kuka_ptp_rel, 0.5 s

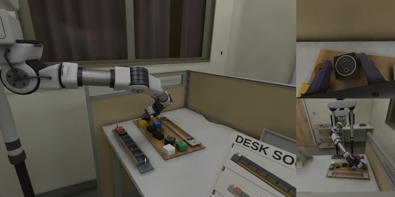R joints 19 87 -123 61 -16 54 -100, 808 249 45, -21 73 -65, 97 26 -2, 53. Torso joints 670. Base. Camera 326 -648 480, 46 84 -29, 87 -49 -1

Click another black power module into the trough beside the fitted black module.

PTP_REL {A1 0.54, A2 1.08, A3 0.27, A4 1.29, A5 -0.02, A6 -0.10, A7 0.71}
GRIP(32.9)
